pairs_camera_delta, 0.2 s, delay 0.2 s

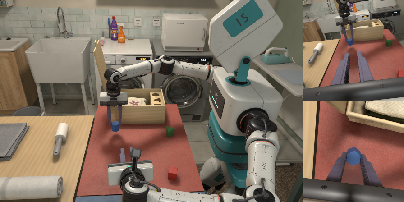R -184 110 1193, -3 87 50, 99 -4 14, 37. L -86 179 824, -18 -21 96, 98 -6 17, 20. Base. Camera 773, 3 -87 -50

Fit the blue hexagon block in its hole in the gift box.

R: position x=+7 y=-30 z=-14 rotation rx=-0.1 ry=+0.2 rz=-0.4 grip=-6 | L: position x=+0 y=+0 z=+0
